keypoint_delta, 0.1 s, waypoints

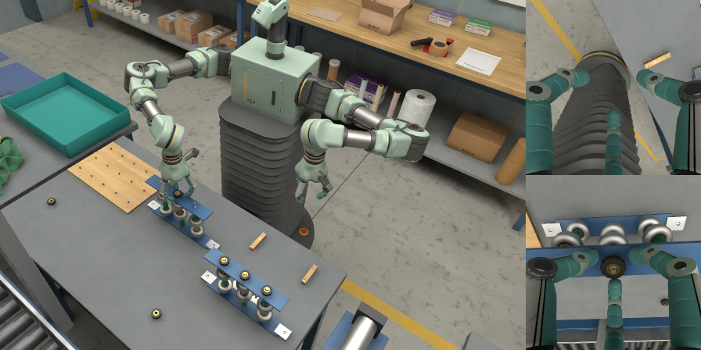R -230 968 883, 0 100 0, 35 0 -94, 40, tips 0 -28 146, 24 14 146, -24 14 146. L 180 898 831, 0 100 0, -59 0 -81, 60, tips 0 37 146, 33 -19 146, -33 -19 147. Base. Camera 1136, 3 70 71, 100 -5 0

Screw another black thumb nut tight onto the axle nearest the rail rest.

R500457500497500504502500496t500500501i500501500m500500500 L500500501498499494503500502t500500500i500500500m500500500 B500500500
